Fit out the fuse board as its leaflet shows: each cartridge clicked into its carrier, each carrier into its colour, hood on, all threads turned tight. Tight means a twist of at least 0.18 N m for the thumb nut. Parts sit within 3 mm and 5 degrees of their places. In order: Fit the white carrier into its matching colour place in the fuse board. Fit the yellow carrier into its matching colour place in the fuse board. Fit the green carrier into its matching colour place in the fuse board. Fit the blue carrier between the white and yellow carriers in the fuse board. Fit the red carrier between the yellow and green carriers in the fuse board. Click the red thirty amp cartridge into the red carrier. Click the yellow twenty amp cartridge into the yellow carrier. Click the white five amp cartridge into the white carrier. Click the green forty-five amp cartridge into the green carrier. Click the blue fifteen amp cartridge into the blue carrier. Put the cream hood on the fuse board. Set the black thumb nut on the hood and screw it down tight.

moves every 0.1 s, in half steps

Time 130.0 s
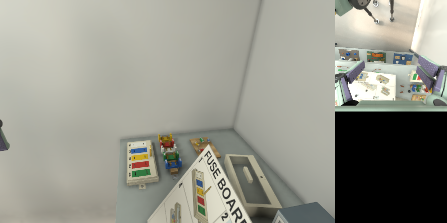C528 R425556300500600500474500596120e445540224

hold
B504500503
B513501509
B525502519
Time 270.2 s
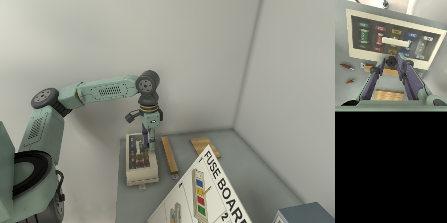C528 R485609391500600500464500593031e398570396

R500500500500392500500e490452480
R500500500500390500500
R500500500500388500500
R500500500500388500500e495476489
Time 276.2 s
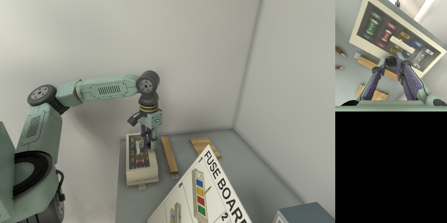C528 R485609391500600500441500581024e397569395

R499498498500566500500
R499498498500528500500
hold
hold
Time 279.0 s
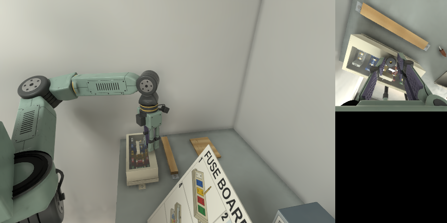C528 R485609391500600500570500428031e396559391

R500500500500386500500e501504502
R500500500500386500500e500500500
R500500500500386500500e501504502
R500500500500386500500e502506503
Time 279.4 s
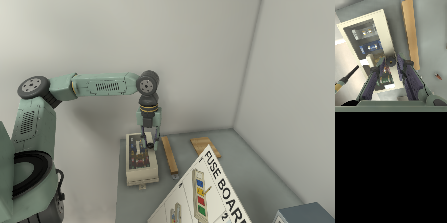C528 R485609391500600500600500502031e396559391

R500500500500386500500e500498500
R500500500500388500500e501494497
R500500500500396500500e501494497
R500500500500430500500
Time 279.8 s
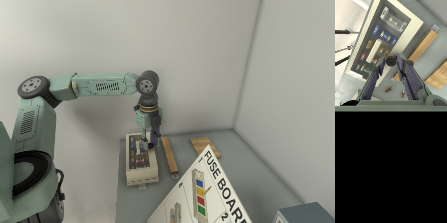C528 R485609391500600500567500574031e395558390

hold
hold
R500500500500500500484
hold
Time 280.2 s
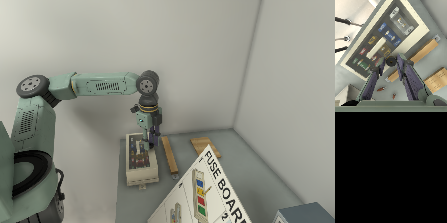C528 R485609391500600500559500581031e395557390

hold
hold
hold
hold
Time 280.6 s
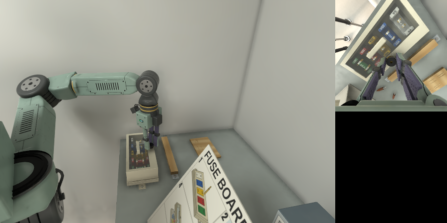C528 R485609391500600500558500581024e395557390

R500500500500508500500
R500500500500546500500
R500500500500586500500e508544521
R500500500500610500500
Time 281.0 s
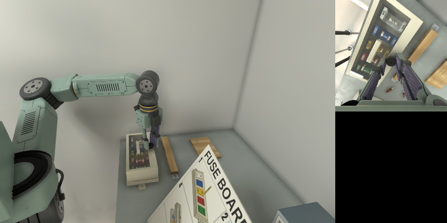C528 R485609391500600500581500559024e396562392

R500500500500612500500
R501500502500614500500e505518509
R501500502500612500500e504504502
R501500502500612500500e499496498
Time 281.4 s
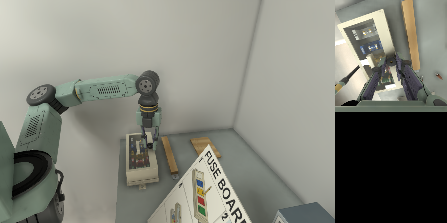C528 R485609391500600500600500491024e397568395

R503500501500612500500e501492497
R503500501500614500500e502496499
R503500501500612500500e500498500
R502500499500612500500e503500501
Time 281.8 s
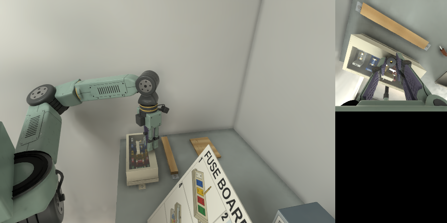C528 R485609391500600500553500415024e397567394

R502500499500614500500e503498501
R502500499500612500500e503500501
R502500499500612500500e501492497
R503500498500614500500e503500501
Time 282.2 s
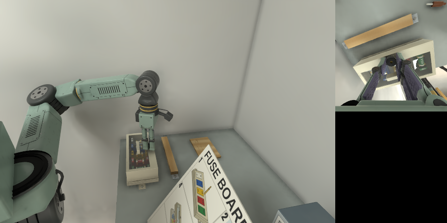C528 R485609391500600500485500401024e397567394

R503500498500612500500e502496499
R501498497500612500500e502508503
R501498497500612500500e500498500
R501498497500614500500e502496499
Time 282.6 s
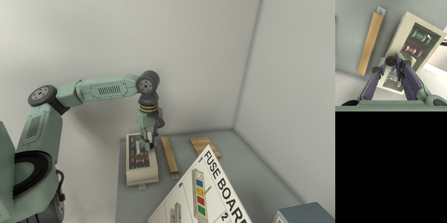C528 R485609391500600500412500453024e397568395

R501498497500612500500e501492497
R501498497500614500500e503502501
R501498497500614500500e499496498
R501498497498616501500e501502502
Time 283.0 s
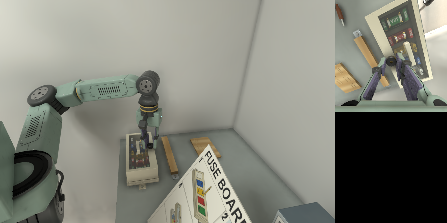C528 R485609391500600500405500532024e397567395

R501498497498614501500e500498500
R499498498500612500500
R499498498500604500500e506526510
R499498498500566500500
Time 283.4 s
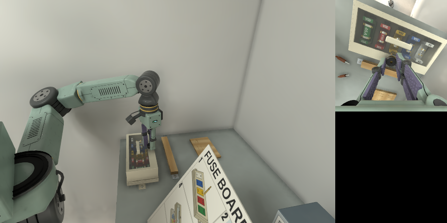C528 R485609391500600500449500586024e398570396

R499498498500528500500
hold
hold
R499498498500498500510
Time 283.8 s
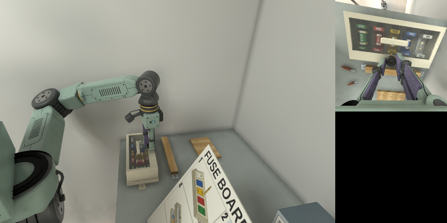C528 R485609391500600500468500595024e398571396

R499498498500498500507
hold
hold
R501502502500492500500
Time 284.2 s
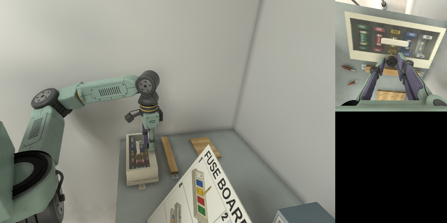C528 R485609391500600500468500595031e398571396

R500500500500456500500
R500500500500418500500
R500500500500398500500
R500500500500394500500
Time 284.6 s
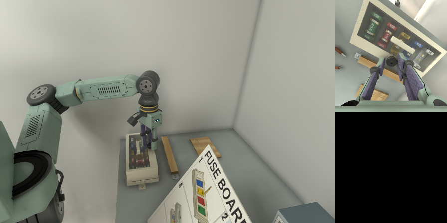C528 R485609391500600500426500568031e397566394

R500500500500392500500e488450477
R500498500500390500500e492466484
R500498500500394500500e498484492
R500500500499394498500e499498498
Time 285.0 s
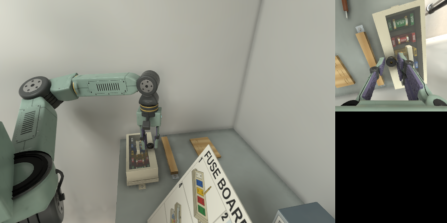C528 R485609391500600500400500497031e396559391

R500500500500392500500e496496498
R500500500500392500500e499506503
R500500500500392500500e499498498
R500500500500392500500e498504501
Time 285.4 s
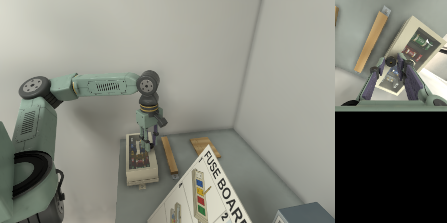C528 R485609391500600500425500434031e396559391

R498500501500392500500e497500499
R500500500500390500500e499504503
R500500500500392500500e499496498
R500500500500394500500e499498498
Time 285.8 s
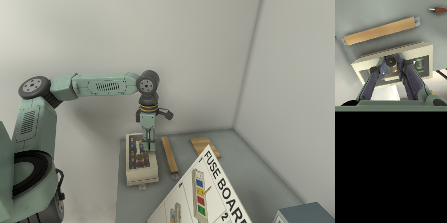C528 R485609391500600500493500400031e396559391

R500500500500392500500e501504502
R500500500500392500500e500500500
R500500500500392500500e502498499
R500500500500392500500e499496498
